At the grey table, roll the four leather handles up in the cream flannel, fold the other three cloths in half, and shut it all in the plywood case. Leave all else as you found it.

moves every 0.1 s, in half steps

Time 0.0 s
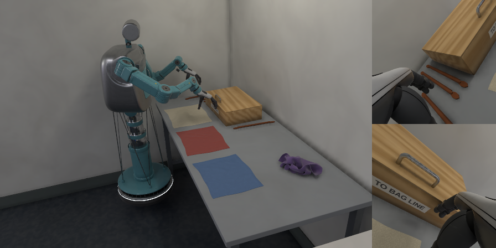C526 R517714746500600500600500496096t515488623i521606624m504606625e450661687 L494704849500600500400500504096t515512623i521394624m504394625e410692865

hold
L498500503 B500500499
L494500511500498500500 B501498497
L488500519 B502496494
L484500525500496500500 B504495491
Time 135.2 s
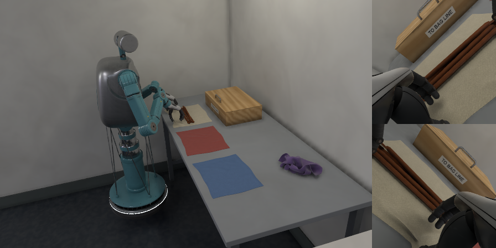C526 R461730741499600500596501527044t514517624i523576626m503577626e421707667 L449730790500600501404500472043t515482624i521424626m504425625e366712812

Ri499500500
hold
Rt501501501
Ri499499500
Ri499499499
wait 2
R502504501t501501500 L500504500t500498500i500502500m500501500
R504510501t501507499i500496500m501498500 L500510500499500502500t500493499i500505499m500502499
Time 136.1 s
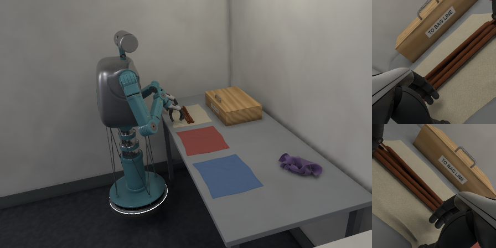C526 R461731741499600500596501527042t515518625i521575625m504576625e421707667 L449730790500600501404500472042t515482625i521425626m504425625e366712813

R506514502499500502500t500503500i500499500 L502514501t500497500i500502500m500502500
R507514500t500506499i500497500m500497500 L502516501500500503500t500494499i500504499m500502499
R506514502499500502500t500499500i501500500 L502516501t500501500i500499500m500501500
R504516501 L500514500499500502500
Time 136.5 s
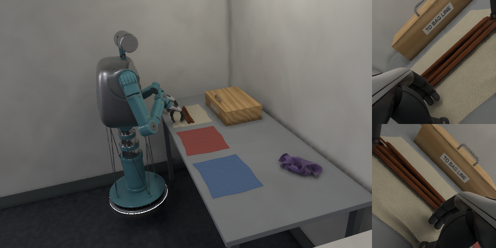C526 R462734741498600499596502527034t515523624i521573625m504573625e421707667 L450734790498600500404499473033t515477624i521429625m504427625e365712813

R503514502 L500512500
R502510501 L500510500
Ri499500500
hold
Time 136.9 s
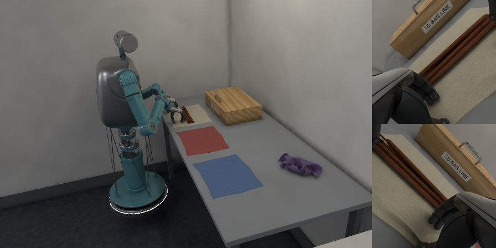C526 R463735742499600499596502527036t515521624i521572625m504572625e421707667 L450735790498600500404498472036t515479624i521428625m504427625e365712813

hold
R498504499m501501500 L500504500
R498506499 L500506500
R498508499
Ri500500501 Li501499501
Rm500501501 L500508500m500499501
Rt500499500
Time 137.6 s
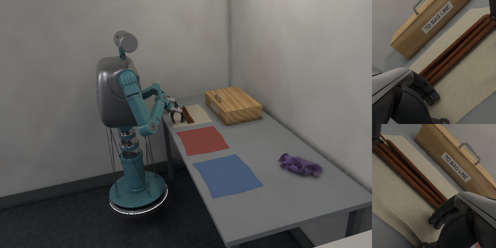C526 R463735742499600500596501527036t515521624i521572626m505573625e421707667 L450735790499600500404499472036t515479624i521429625m504428625e364712813

hold
Ri501501500m499500500
Li500497500
hold
Li500497501
Rt500502500i500498500m500497500 Lt500498500i500501500m500502500
R500510500t500508500i500492500m500492500 Lt500492500i500508500m500508500
Rt500504500i500498500m500499500 Lt500496500i500502500m500501500
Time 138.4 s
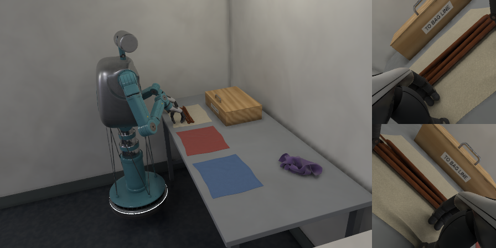C526 R463735742500600500596501527032t515523624i521571625m504570625e421707667 L450735790499600500404499472032t515477624i521429625m504430625e364712813

R498508499t501513497i499491498m500496499 Lt501487497i500509498m500504499
Rt502522494i499485496m501493498 Lt502478493i499515496m500507498
Rt502524492i499483495m501491497 Lt502477492i499516495m500508497
Li500511497m500506499
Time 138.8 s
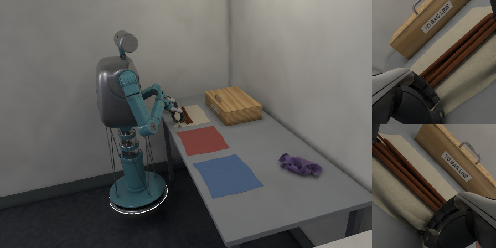C526 R463736742499600499596501527001t517543620i520557622m505562623e421707667 L450736790499600500404499472001t517457619i520443622m504438623e364712813

R498504499t501510496i500493498m500495499 L497504500t501491498i500508498m500504500
R498506499i500492498 L497506500t501491497
Rm500496500 L498508499t501491497i499509497m500504499
R498508499t501509497 Lt501492498i500509498m500503500
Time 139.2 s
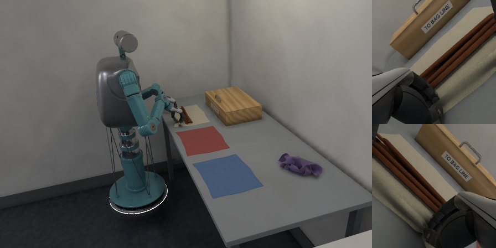C526 R463736741499600499596501527000t517543620i521557623m505558623e420707667 L450736790499600500404499472000t517456620i521443623m504442623e364712813

Rt500506498i500493498m500498500 Lt500497500i500506499m500501501
Rt500502500i500496500m500499501 Lt500500501i500504500m500500501
Rt499499501i500498500m500500501 Lt499502501i500503500
Rt499497502i500500501 Lt499503502i500501501m500499501
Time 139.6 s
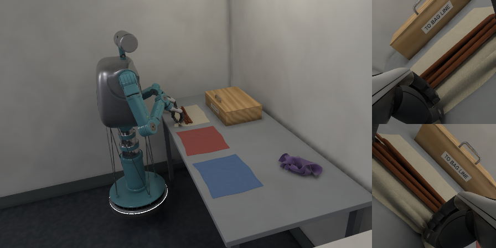C526 R463736741499600500596501527000t517542621i521556623m505557623e420707667 L450736790499600500404499472000t516458621i521444624m504443624e364712813

R497510500t499497502m500501501 Lt500504502
Rt499496501i500502501m500502501 Li500499501
Rt499496501 Lt500502501m500500501
Lt500502501
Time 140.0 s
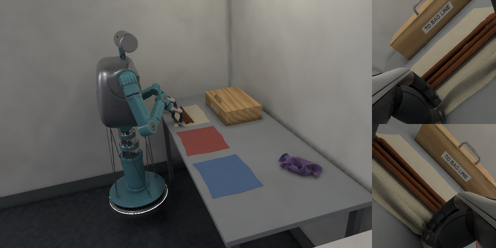C526 R463736742499600500596501527002t516539622i520556623m505557624e420707667 L450736790499600500404499472002t516461623i521445624m504442624e364712813

Rt500496502i501503502
L497512500
hold
Lt500503501
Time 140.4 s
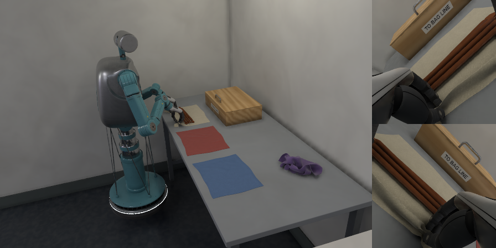C526 R463736741499600500596501527003t516539623i521555624m505558624e420707667 L450736790499600500404499472002t516461623i521445624m504443624e364712813

Ri500503501m499500501
hold
Rt500499501i500502501 Lt500501500i500499500
R498510499t501509497i500495498m500496499 L497510500t501490497i500506498m500503499
R498508499t503522490i499486494m501492497 L497508500t502478490i499514494m500508497
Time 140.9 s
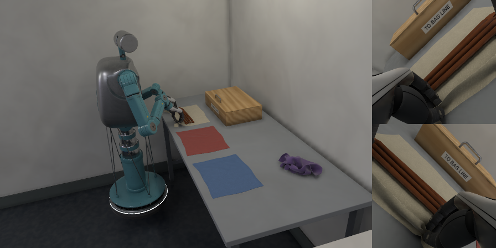C526 R463736741499600499596501527000t516541623i521554624m504556624e421707667 L450736790499600500404499472000t516459623i521445624m504444624e364712813

Rt504531483i499479490m501488495 Lt504469483i499521490m501511495
Ri499480490 Lt504469483
hold
Rt505530483i500479489m500490495 L499506502t505468482i499522489m500508496
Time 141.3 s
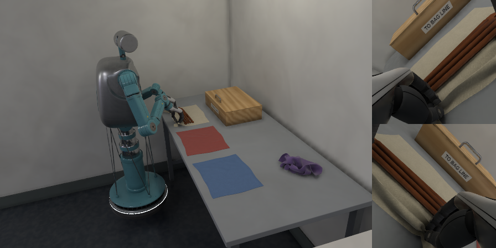C526 R463736742499600500596502527000t515542622i520554624m504554624e420707667 L450736790499600499404499473000t515459623i520445624m505448623e364712813

Rt505531483
L500508500
Ri500479490
Li497522489
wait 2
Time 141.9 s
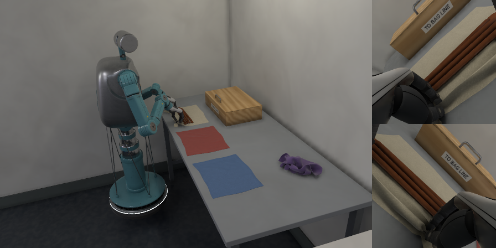C526 R463736742499600499596501527000t514543622i520553624m503553623e421707667 L450736790499600500404499472000t517459623i522446624m505449623e364712813

R501504498499500504500 L500504500499500504500e508500506
R503498500497500508500 L503500500500500507500e520500513
R506494502496500509500i500479489 L504494501498500509500e529498514
R508488503497500510500 L507488500497500510500
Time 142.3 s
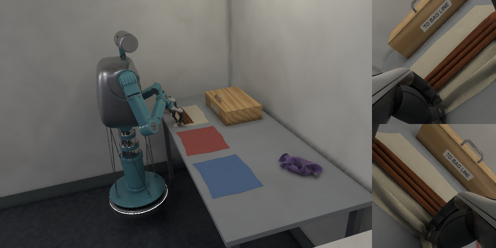C526 R463735742494600498596506527000t514543622i520553624m503552623e422707668 L450735790495600499404495472000t517459623i522446624m505449623e368712815

R508484503497500510500 L509484502497502510500e537496510
R509482502497500510500m502491496 L509484502497500510500e541494516
R509484502497500510500 L508484503497500510500e539494514
R506486502497500510500 L507486500497500510500e536494509
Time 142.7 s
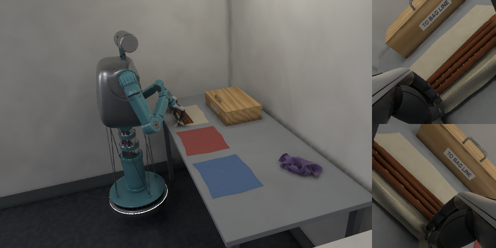C526 R465732742487599496595514527000t515543622i520553624m504552624e426707672 L451732790487599497405487473000t517459623i522446624m505449623e376711817

R504488501498500509500t505531483 L507488500497500508500
R504492501i499478489 L504492501498500506500i497522489
R502496501499500502500 L500496500
Rm500490495
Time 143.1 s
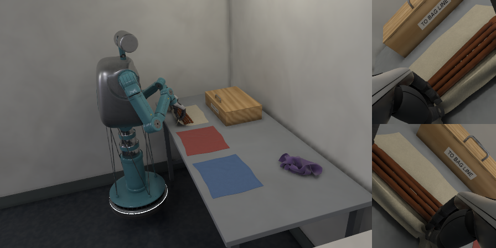C526 R465730742483598495595518527000t514544622i521554624m505552624e428706674 L452730790483598496405482473000t516459623i521446624m505449623e380710817

Ri498477488 Li498523489
Lt504467482
Rt506530483 Lm500507496
Li498523488m500508496
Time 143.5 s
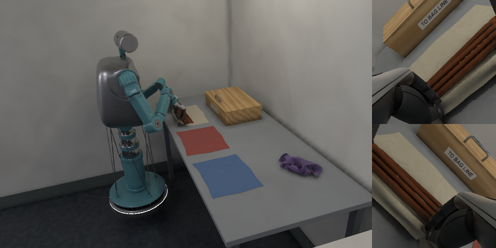C526 R465730742483598495595518527000t514544622i521553624m504552624e428706674 L452730790483598496405482473000t516458623i521446625m504449623e380710817

hold
hold
Rm501489494 Lt504467482
Li497524488
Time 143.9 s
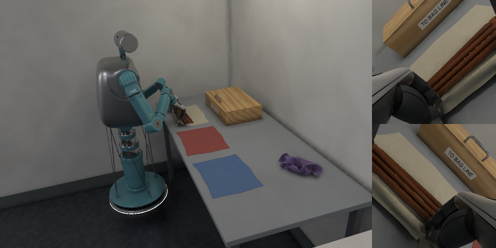C526 R465730742483598495595518527000t514545622i521553624m505552624e428706674 L452730790483598496405482473000t516457623i522446625m503449623e380710817

hold
hold
Lm501509496
hold
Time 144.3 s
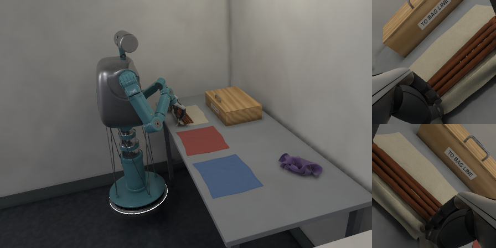C526 R465730742483598495595518527000t514545622i522553624m506553625e428706674 L452730790483598496405482473000t515457623i522446625m503449623e380710817

hold
hold
hold
Li497524487
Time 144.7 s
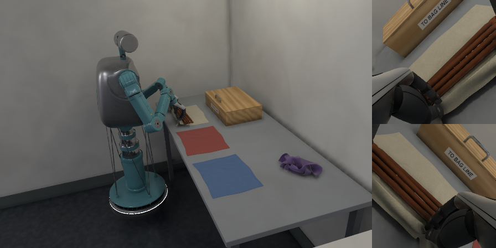C526 R465730742483598495595518527000t515545622i522553625m506553625e428706674 L452730790483598496405482473000t515457623i522446625m503449623e380710817

hold
hold
hold
R504498501499500504500 L504498501499500504500e514496505
R510494503498500509500 L510494503497500508500e527492510
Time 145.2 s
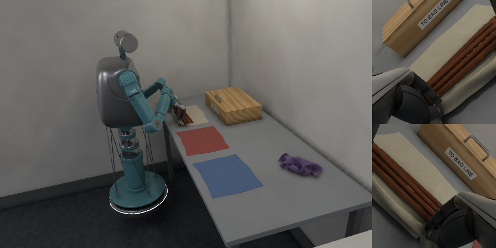C526 R466730742482598495594519527000t515545622i522553625m506553625e428706675 L452730791482598496406481473000t515457623i522446625m503449623e381710818

R516492505496500512500 L515490504496500512500e539490512
R519490504496500515500 L516488505496500515500e546488509
R519488504495500516500 L519488504495500516500e548486506
R519486504495500516500 L519488504495500516500e545484506
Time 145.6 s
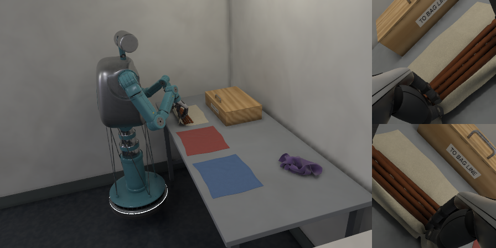C526 R469727743472596492592530526000t515545622i522553625m506553625e433704680 L455727791472596493408471474000t515457623i522446625m503449623e390707820

R521488506495500516500 L518488506495500516500e545482506
R521490506495500516500e536482519 L518488506495500516500e544482508
R521492506495500516500e539478514 L521490506495500516500e544476518
R522492507495500516500e536476515 L524494505495500516500e545470526
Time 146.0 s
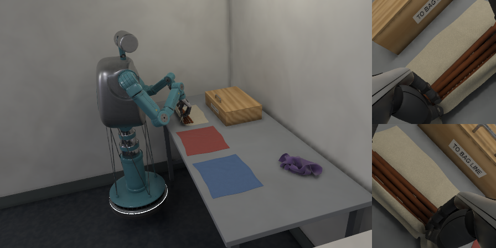C526 R473725744460591488587542525000t515545622i522553625m506553625e441701684 L459725792461591489412459475000t515457623i522446625m503449623e399703822

R522496507495500516500e534476515 L522496507495500516500e542470524
R522498507496500515500e532476514 L521498508495500516500e538474513
R522500507496502515500e529476514 L522500507495500516500t505468482e535478506
R522502507495500516500e528476516 L524502505495500516500e533478502
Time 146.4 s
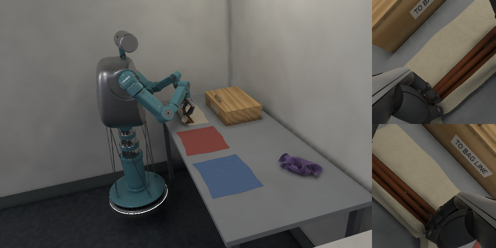C526 R477724746450585486582552523000t515545622i522554625m506553625e447696688 L463724794449585487418448476000t515457623i522446625m502449624e408697825

R524502505495500516500e528474516 L524502505495500514500e532478501
R522502507496500515500e528474516 L522502507495500514500e532476501
R522502507496500515500e527474518 L522502507496500515500e532474501
R522502507496500515500e524472518 L522502507496500515500e532474501
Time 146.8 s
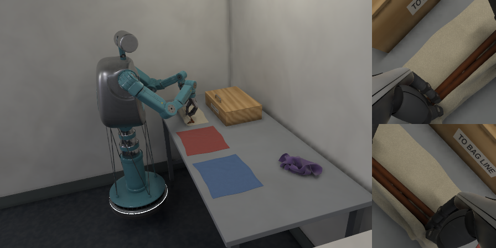C526 R481725747440578483575563522000t514545622i522554625m506554625e453690691 L468725795440578484425438479000t515456623i522446625m502449624e415692826

R519502504497500510500e520476513 L518502506496500512500e524478501
R510502503498500506500e515482506 L510500503497500508500e515484504
R504500501 L504500501e508490503
hold
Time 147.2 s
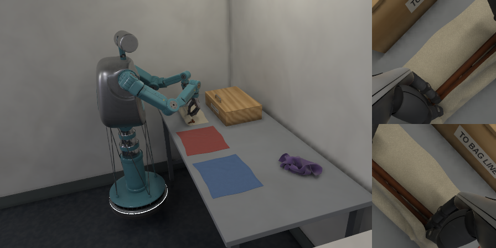C526 R484725748435574481571567520000t514546621i522554625m506554625e457686693 L470725796435574482429433480000t515456623i522446625m502449624e418688826

hold
R500500500 L500500500
hold
hold
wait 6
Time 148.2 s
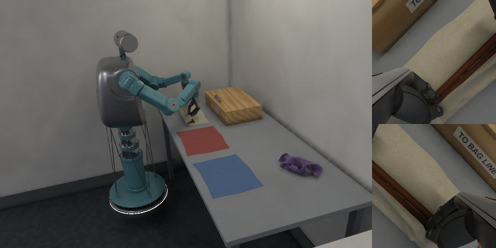C526 R484725748435574481571567520000t514546621i522554625m506554625e457686693 L470725796435574482429433480000t515456623i522446625m502449624e418688826

R506502502500500503500 L506502502500500503500
R510504503499500504500e512486507 L510502503499500504500e513488502
R516504505498500506500e518478509 L518504503499500504500e518480506
R521504506498500506500e518476513 L521506506498500506500e520478503
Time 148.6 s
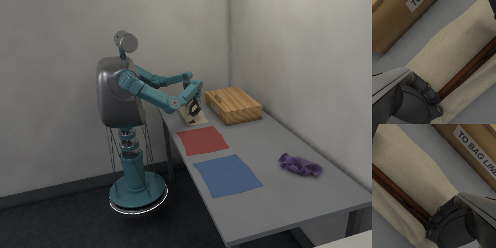C526 R487725748433572481569570520000t514546621i522554625m506554625e459684694 L473725796433572482431431480000t515456623i522446625m502449624e421686826

R520506507498500506500e515476516 L521506506498500506500e521478498
R521506506498500506500e514476518 L519504504498500506500e521478496
R521506506498500506500e514474518 L521506506498498506500e521476496
R518508506498500506500t506528484e513476520 L520508507498498506500e520476493
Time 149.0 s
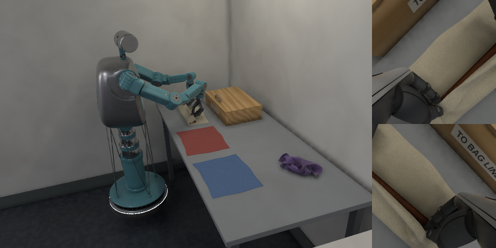C526 R491727749429568480565574519000t514546621i522554625m507555626e462678698 L477726797430568480435427481000t515456623i522446625m502449624e426681825

R518510506 L518510506499500504500e519478492
R517510508500500503500 L516512505e517480490
R516512505 L516514505499500502500e516480489
R515514504499500502500 L516512505498500503500e516480489
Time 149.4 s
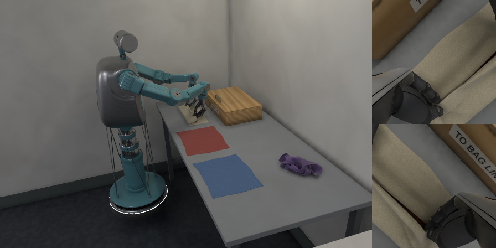C526 R494729750428566480563575518000t513547621i521553625m507556626e463674703 L480729799428566480437425482000t515456623i522446625m502449624e429676823

R512512504499500502500 L512510504
R508506503499500502500 L509506502
L503504502
R502500501
